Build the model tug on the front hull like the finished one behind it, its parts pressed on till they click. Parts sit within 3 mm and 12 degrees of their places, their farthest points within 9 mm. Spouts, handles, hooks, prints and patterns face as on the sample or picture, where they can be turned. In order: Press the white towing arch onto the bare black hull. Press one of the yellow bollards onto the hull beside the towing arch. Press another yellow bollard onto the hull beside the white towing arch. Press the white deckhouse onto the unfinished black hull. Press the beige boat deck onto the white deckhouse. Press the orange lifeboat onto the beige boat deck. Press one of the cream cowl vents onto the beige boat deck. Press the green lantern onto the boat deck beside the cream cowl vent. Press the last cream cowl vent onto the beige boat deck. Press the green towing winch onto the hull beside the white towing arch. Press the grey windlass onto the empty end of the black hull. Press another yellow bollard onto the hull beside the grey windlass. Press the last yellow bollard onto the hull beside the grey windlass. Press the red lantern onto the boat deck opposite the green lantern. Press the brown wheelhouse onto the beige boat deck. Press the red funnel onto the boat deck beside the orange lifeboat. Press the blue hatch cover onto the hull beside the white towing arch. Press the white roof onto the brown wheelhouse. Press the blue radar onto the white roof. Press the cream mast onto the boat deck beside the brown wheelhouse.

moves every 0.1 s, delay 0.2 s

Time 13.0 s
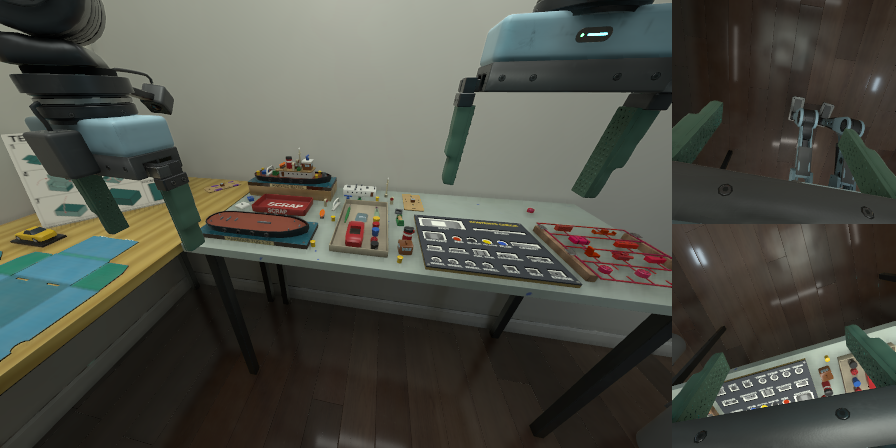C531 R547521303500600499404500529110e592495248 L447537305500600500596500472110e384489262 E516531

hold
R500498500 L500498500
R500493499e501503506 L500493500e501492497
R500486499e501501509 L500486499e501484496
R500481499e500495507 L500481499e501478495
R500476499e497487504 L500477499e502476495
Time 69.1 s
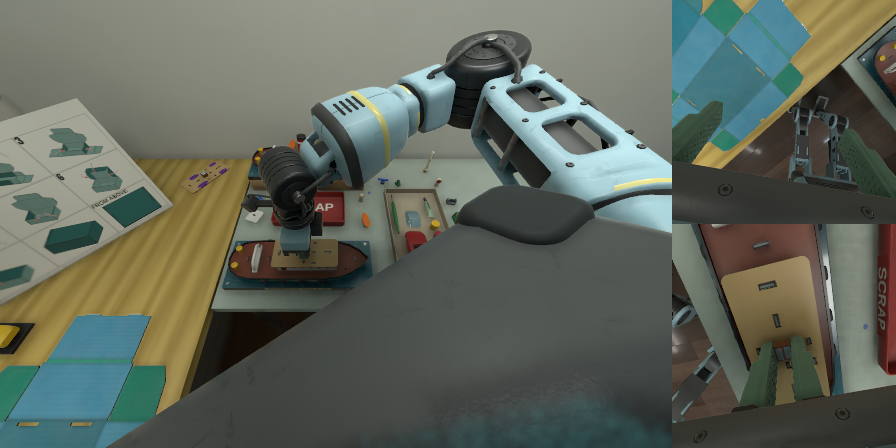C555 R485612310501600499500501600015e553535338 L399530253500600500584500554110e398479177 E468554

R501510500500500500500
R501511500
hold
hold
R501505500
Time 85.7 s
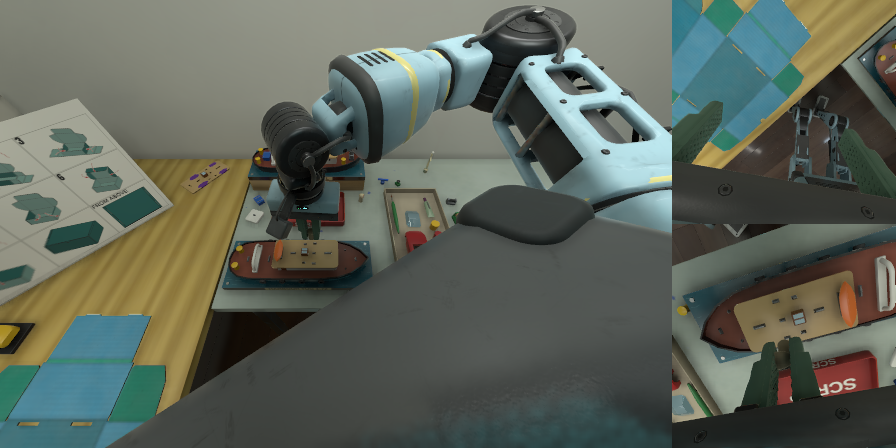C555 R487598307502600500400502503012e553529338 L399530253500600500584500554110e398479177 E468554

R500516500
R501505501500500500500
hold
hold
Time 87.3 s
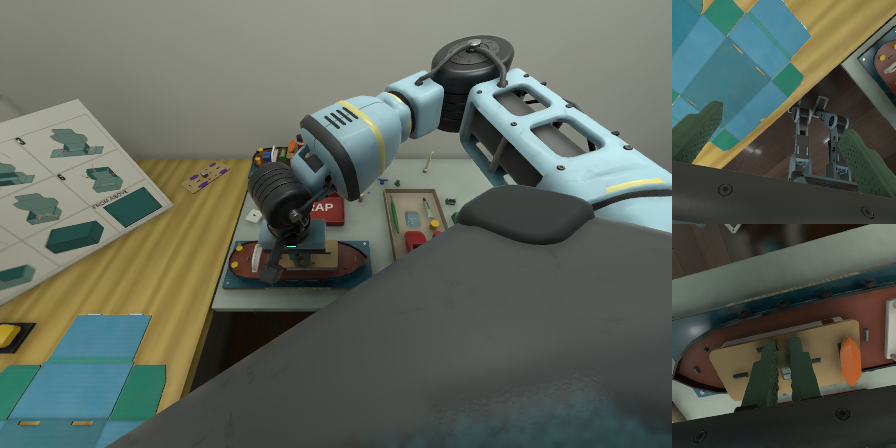C555 R484611304503600503400503502012e548536338 L399530253500600500584500554110e398479177 E468554

R501500501
R501499501
R501499501501500499510
R501499501501500499509
hold
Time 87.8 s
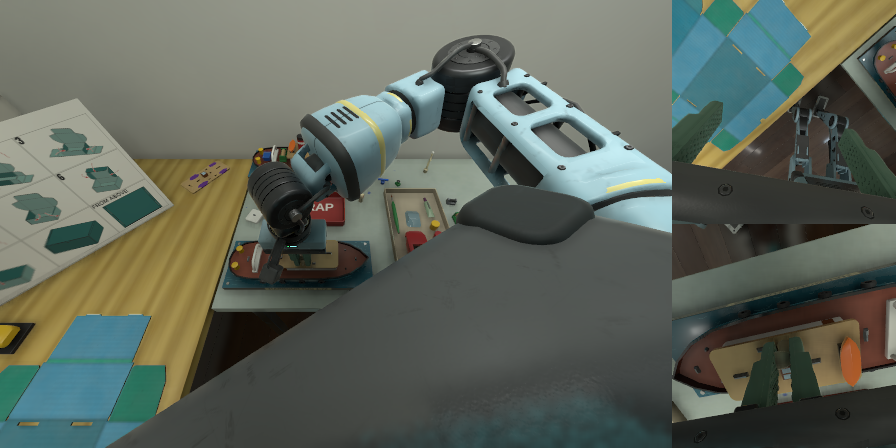C555 R485611304503600503400503502015e549535338 L399530253500600500584500554110e398479177 E468554

hold
R500498500
R500489500
R501478502
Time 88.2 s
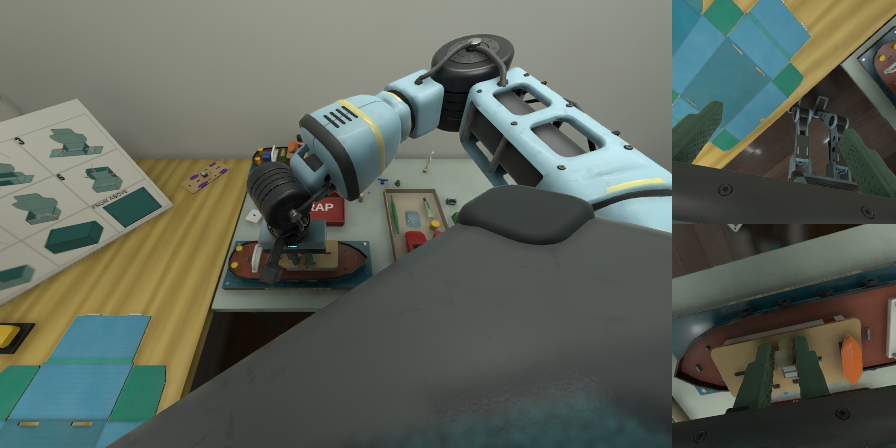C555 R485611304504600504400504502021e548535338 L399530253500600500584500554110e398479177 E468554

R510469511500499500500
R521467523499497500500e535481501
R532482536499494500500e550490501
R539500544499491501500e555503498
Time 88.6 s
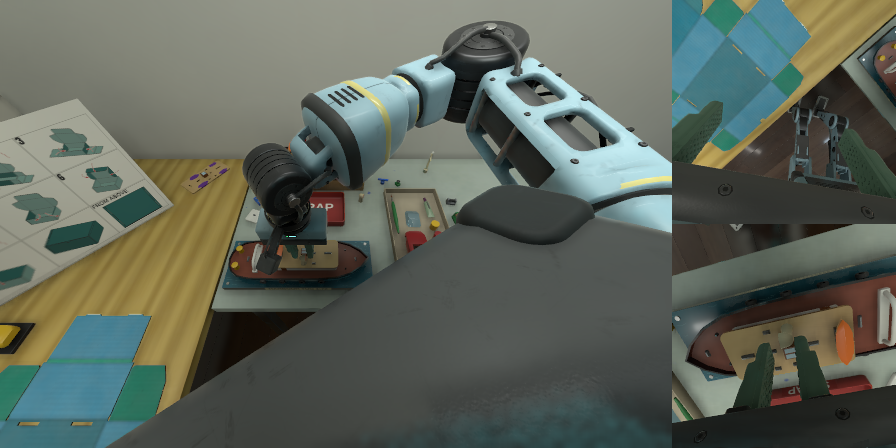C555 R488600308503600504400503501021e557528338 L399530253500600500584500554110e398479177 E468554

R543508549499490500500e558508495
R542508549499490500500
R542509548500489500500
R543509548500489500500
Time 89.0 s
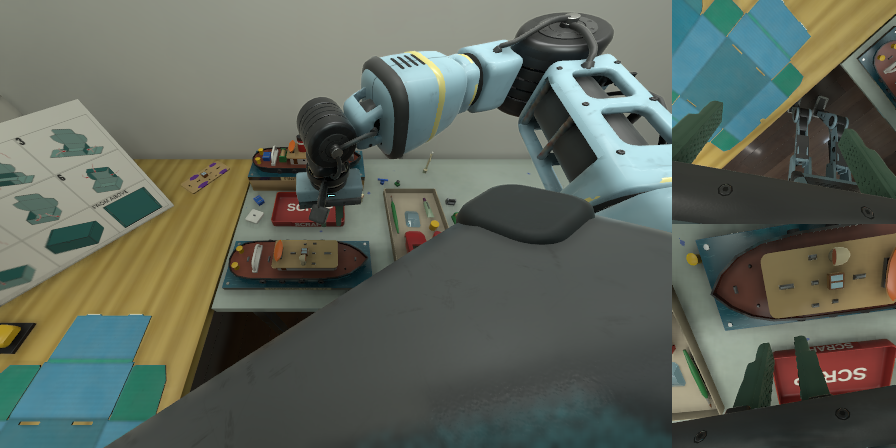C555 R504600327502600502401502488021e581531336 L399531254500600500584500554110e397479177 E468554

R542508548499489500500
R542508549499489500500
R542508549500489500500e526504488
R542508548500489500500e518503491
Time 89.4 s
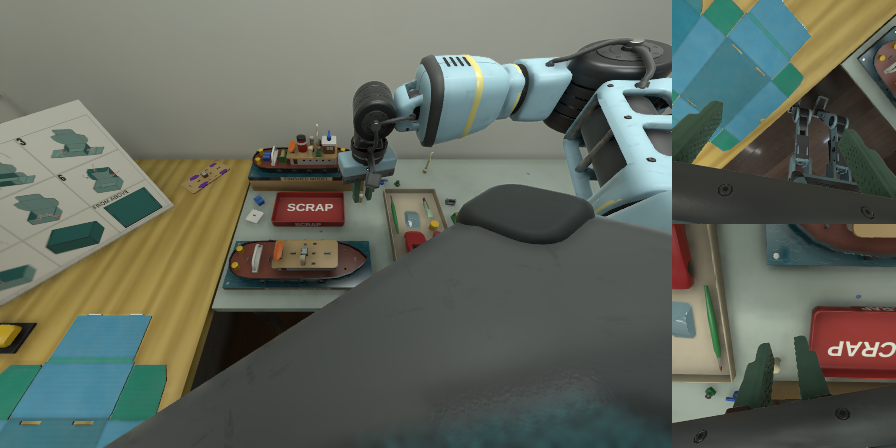C555 R523604348501600500404501472021e598536330 L399531254500600500584500554110e398479177 E468554

R543508549500489500500e513503493
R541509548500490500500
R537517542500492500500
R530526535500494499500
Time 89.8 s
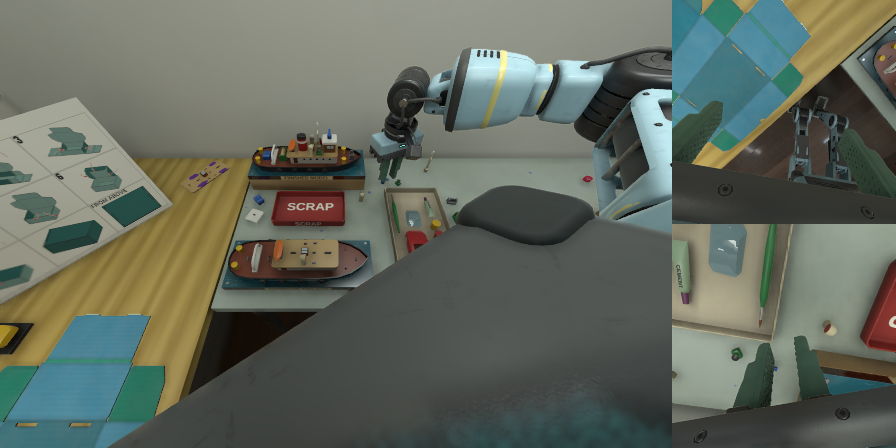C555 R542606369500600499410500457021e604536326 L399530253500600500584500554110e398479176 E468554

R516529520500497499500
R504526507
R500516500
hold
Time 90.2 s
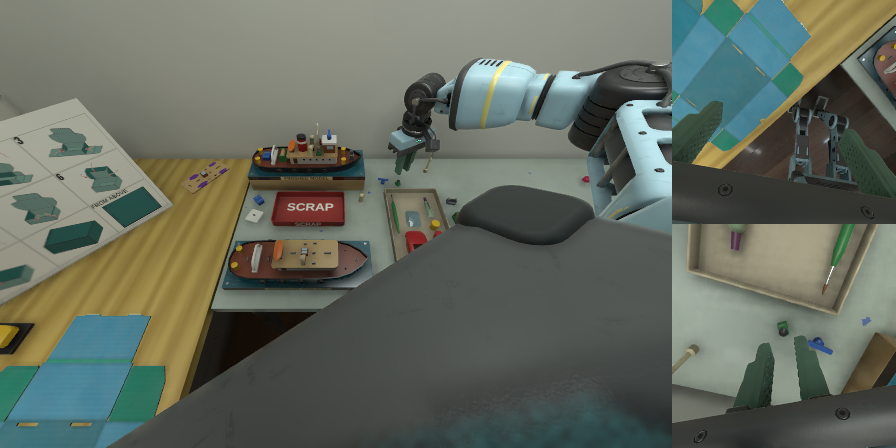C555 R553617380501600498413500451021e602540328 L399530253500600500584500554110e398479176 E468554

hold
R499500500
R499502500
R499510500500499500500
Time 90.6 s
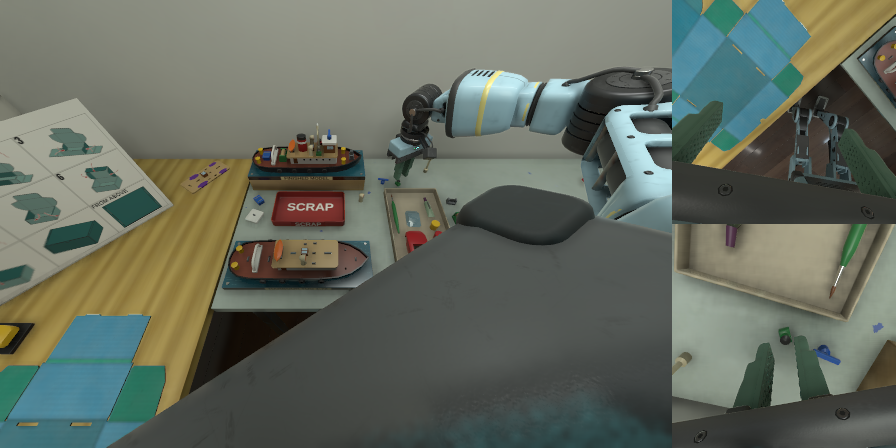C555 R553620380501600499413500451021e602541328 L399530253500600500584500554110e398479176 E468554

R499519500500498500500
R500520500500498500500
R500515500
R500508499
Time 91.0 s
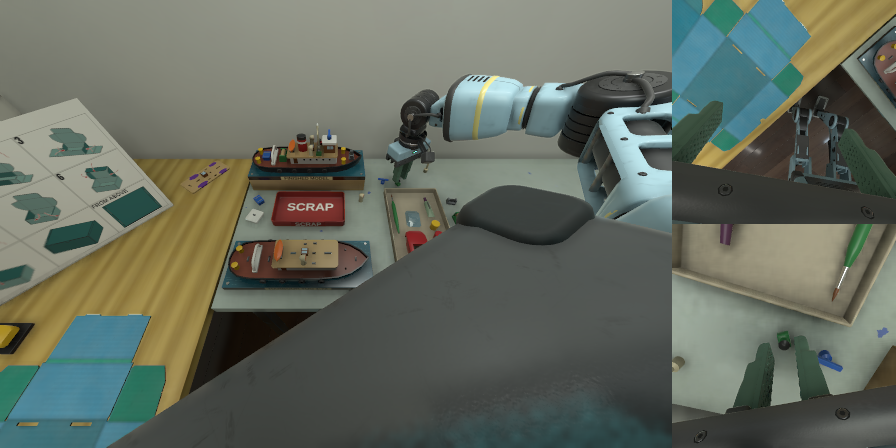C555 R552626380501600499414500449021e601543328 L399530253500600500584500554110e398479176 E468554

hold
R500500500
R500499500500500500495
hold
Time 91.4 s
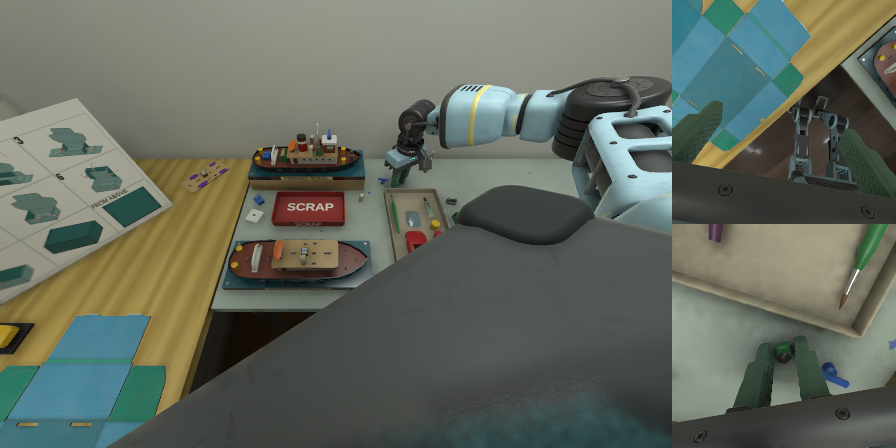C555 R552628380501600499414500449021e601544329 L399530253500600500584500554110e398479176 E468554

R500500500500500500495
hold
R500500500500500500497
hold
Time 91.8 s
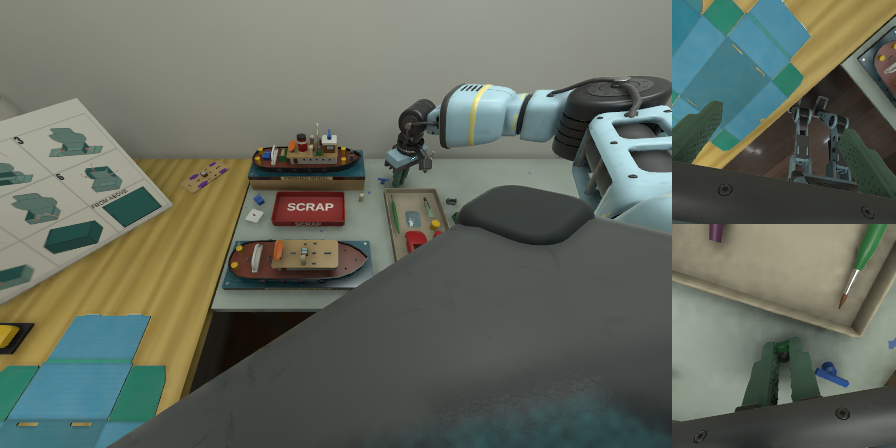C555 R552628380501600499414500449011e601544329 L399530253500600500584500554110e398479176 E468554

R500500500500500500497
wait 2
R500489500
R499477499e504489498
R492465491500498500500
R484460480500494500500
R473469467500488500500
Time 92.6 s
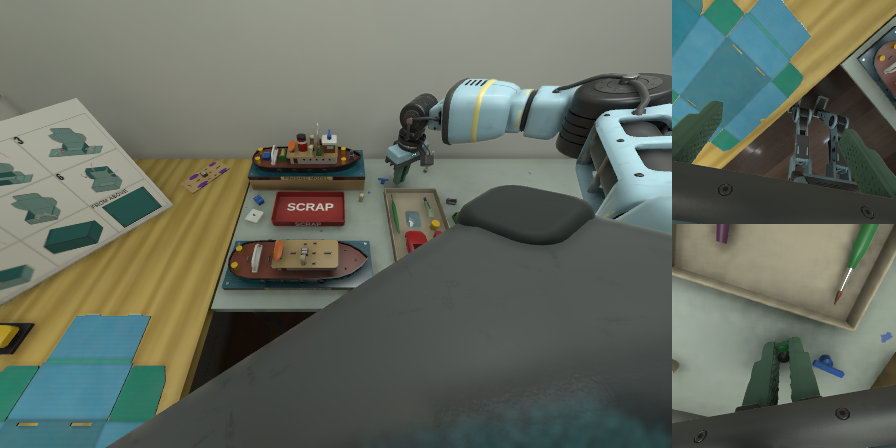C555 R551619379501600499415500448011e602540328 L399530253500600500584500554110e398479177 E468554

R465482457500484500500
R461488451500480500500
R460489450499479500500e489493506
R460489451499479500500e483491509
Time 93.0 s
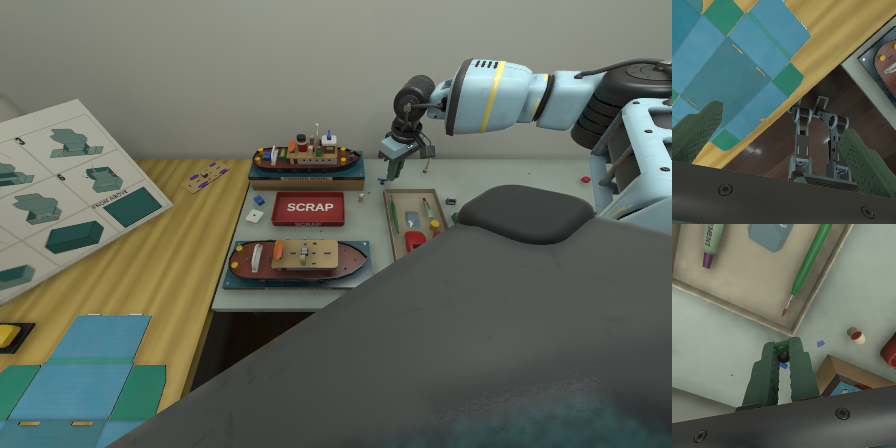C555 R539610364501600500426500433011e603538327 L399530253500600500584500554110e398479177 E468554

R461490452499480500500e478492511
R461491451499480500500
R460489450500479500500
R460489450500479500500
